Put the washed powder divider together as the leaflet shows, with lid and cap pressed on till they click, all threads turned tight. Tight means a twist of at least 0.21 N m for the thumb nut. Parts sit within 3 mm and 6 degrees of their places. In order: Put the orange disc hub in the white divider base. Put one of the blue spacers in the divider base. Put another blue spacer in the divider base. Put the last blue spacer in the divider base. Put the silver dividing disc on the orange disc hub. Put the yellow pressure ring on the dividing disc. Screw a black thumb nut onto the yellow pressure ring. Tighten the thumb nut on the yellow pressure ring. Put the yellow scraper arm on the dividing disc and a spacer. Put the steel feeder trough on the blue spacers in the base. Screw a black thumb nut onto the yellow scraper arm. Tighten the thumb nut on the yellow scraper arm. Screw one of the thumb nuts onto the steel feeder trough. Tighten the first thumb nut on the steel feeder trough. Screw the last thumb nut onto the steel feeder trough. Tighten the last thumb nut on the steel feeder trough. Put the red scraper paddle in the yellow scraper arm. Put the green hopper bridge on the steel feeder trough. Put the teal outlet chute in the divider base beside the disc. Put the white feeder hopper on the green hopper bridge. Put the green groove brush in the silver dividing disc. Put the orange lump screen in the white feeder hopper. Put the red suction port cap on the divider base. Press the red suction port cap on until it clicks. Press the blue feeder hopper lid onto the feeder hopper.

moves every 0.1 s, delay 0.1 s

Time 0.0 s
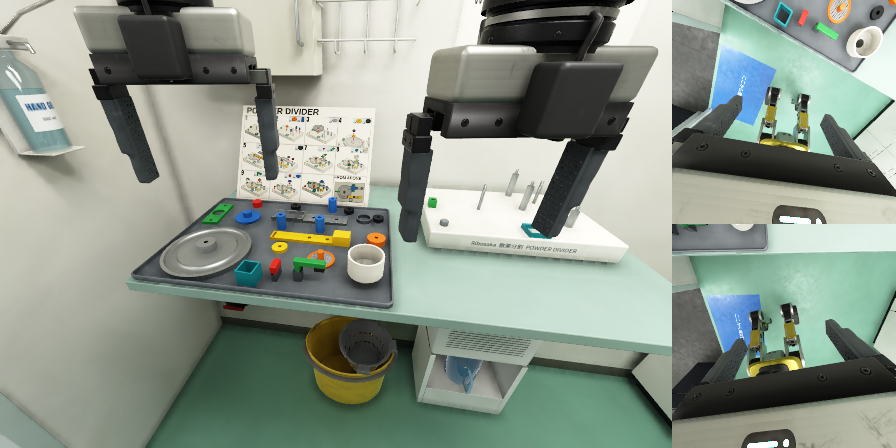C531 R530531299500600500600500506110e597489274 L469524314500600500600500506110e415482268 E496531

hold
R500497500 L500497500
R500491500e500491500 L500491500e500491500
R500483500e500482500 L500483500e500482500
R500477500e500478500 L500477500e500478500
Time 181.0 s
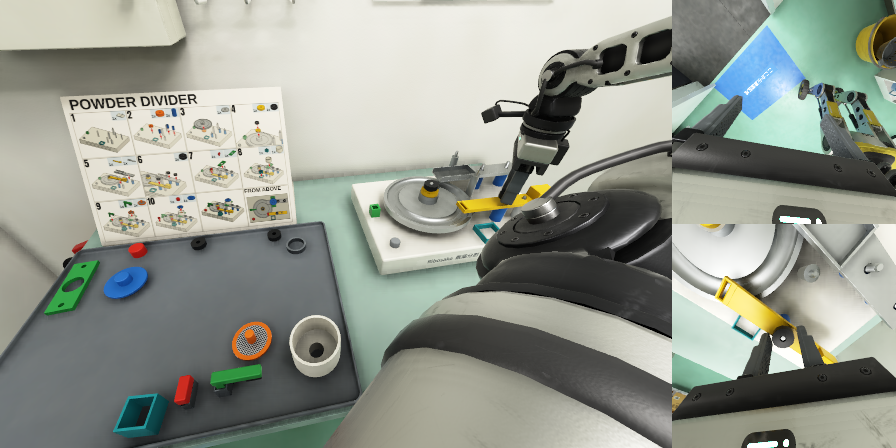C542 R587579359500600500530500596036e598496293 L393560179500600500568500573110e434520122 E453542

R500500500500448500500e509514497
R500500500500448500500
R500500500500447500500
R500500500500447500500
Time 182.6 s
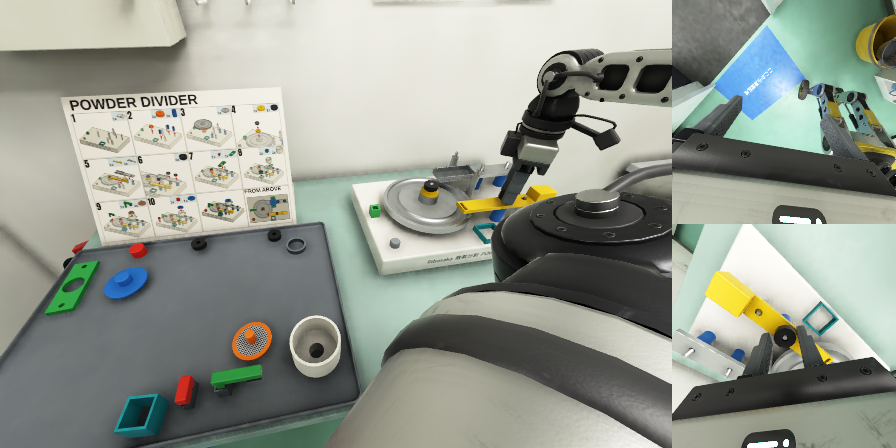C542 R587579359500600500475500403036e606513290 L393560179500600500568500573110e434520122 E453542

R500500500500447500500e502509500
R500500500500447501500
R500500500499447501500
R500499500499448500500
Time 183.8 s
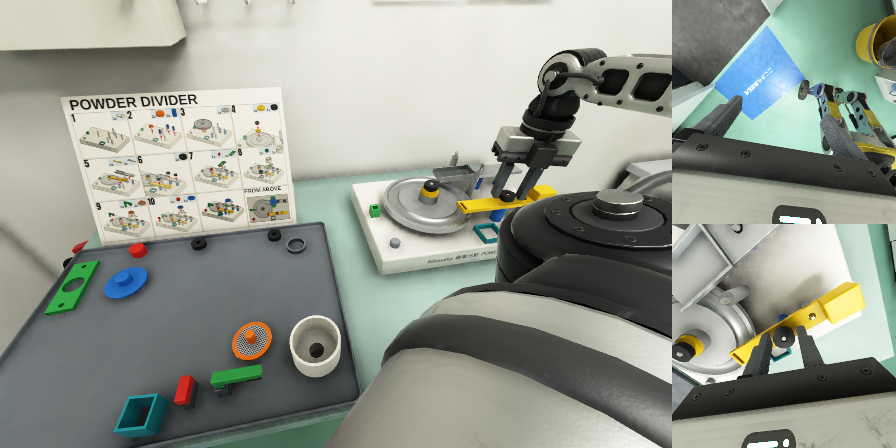C542 R587579359500600500599500483028e607518290 L393560179500600500568500573110e434520122 E453542

hold
hold
R500500500500506500500
R500500500500525500500e500500500
R500500500500543500500
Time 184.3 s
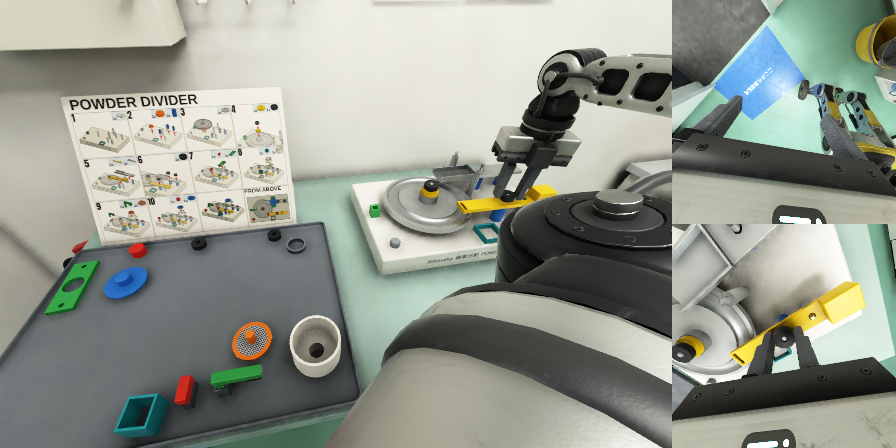C542 R587579359500600500597500475028e607518290 L393560179500600500568500573110e434520122 E453542

R500500500500551500500
R500500500500553500500e499496500
R500500500500553500500
R499500500500549499500
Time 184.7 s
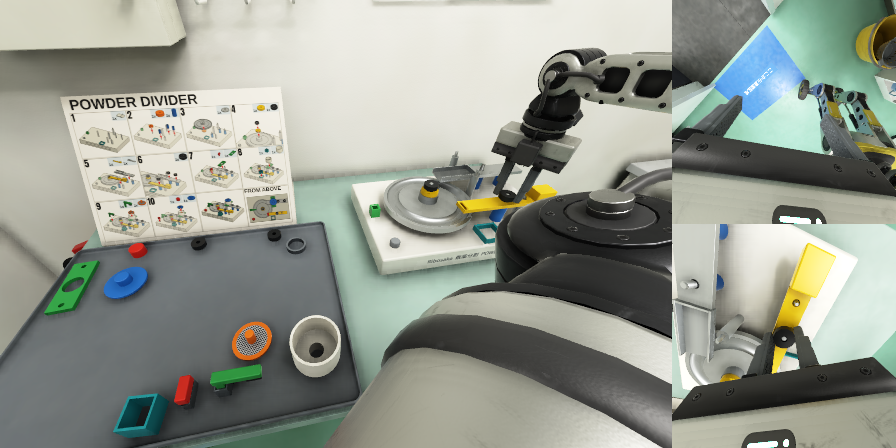C542 R587579359500600499553500415028e607516290 L393560179500600500568500573110e434521122 E453542

R499500501500536499500
R499500501500524500500
R499500501500519500500e501501499
R499500501500518500500
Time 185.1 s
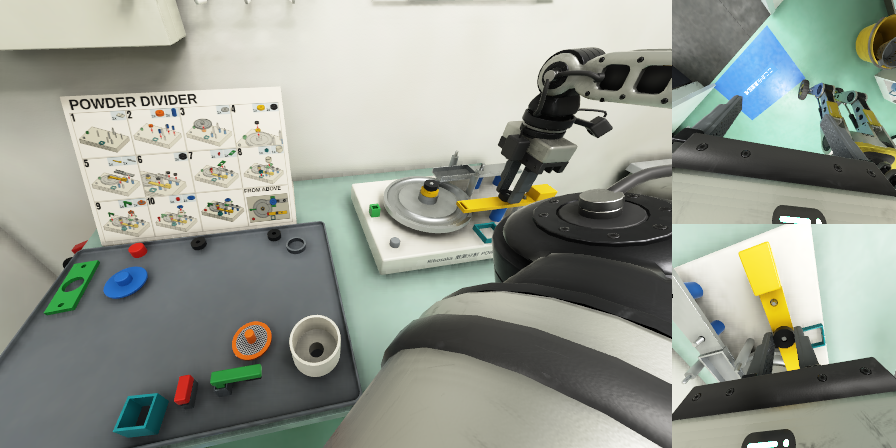C542 R587579359501600499505499400028e606514290 L393560179500600500568500573110e434520122 E453542

R499500501501517500500
R499500501501520500500
R499500501500533500500
R499500501501546500500
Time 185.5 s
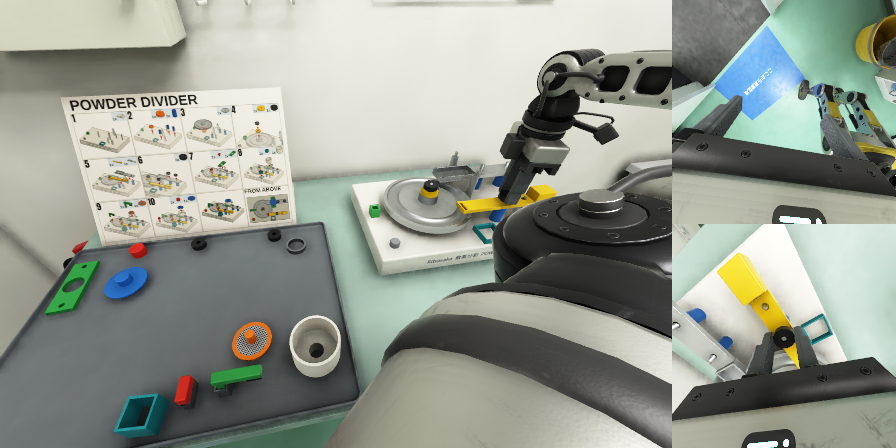C542 R587579358501600499474499403028e606513291 L393560179500600500568500573110e434520122 E453542

R499500502501552500500e498495501
R499500502501553500500
R499500502501553500500
R500500502501553500500e498493500
